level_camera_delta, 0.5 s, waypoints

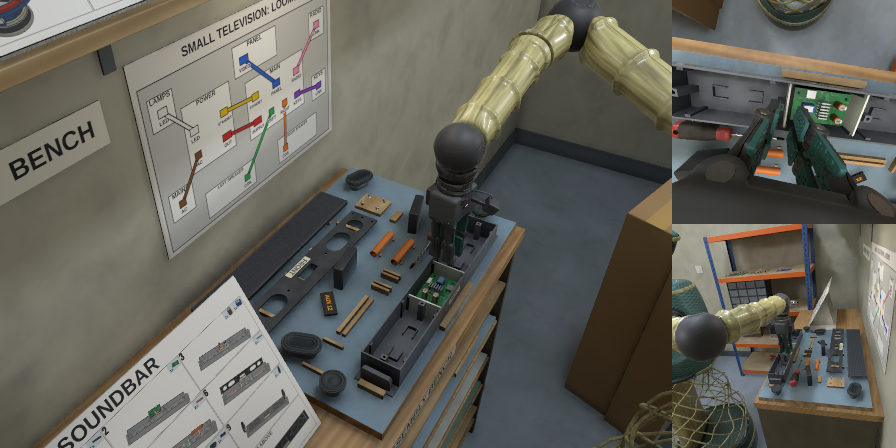R 212 791 914, 1 100 0, -65 1 -76, 20. Base. Camera 897, 0 62 78, 100 1 0

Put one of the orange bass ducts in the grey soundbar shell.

R458506544500591500516 B500500500
